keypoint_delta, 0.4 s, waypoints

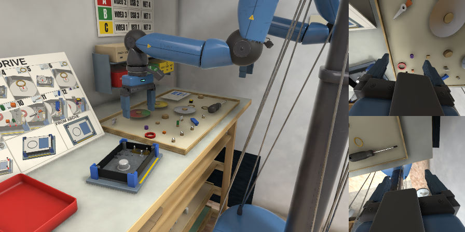R 331 207 1104, 0 100 0, 54 0 84, 94. L -115 279 777, 0 100 -1, 70 0 71, 94. Base. Camera 360, 1 36 93, 100 -2 0

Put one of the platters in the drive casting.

R500500500 L481513627522500468476500532 B500500500
